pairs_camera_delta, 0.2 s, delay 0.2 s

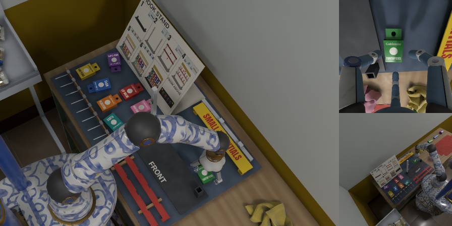R 146 215 1724, -5 47 88, 100 4 4, 67, tips 0 -42 147, 36 21 147, -36 21 146. Base. Camera 1674, 5 -48 -87

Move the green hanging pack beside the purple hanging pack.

position x=-8 y=+10 z=+31 rotation rx=+0.3 ry=+0.1 rz=+1.1 grip=+1 thumb thumb_x=+0 thumb_y=+0 thumb_z=+0 index index_x=+0 index_y=+0 index_z=+0 middle middle_x=+1 middle_y=+0 middle_z=+0 | base forward=+0 left=+0 turn_left=+0.0
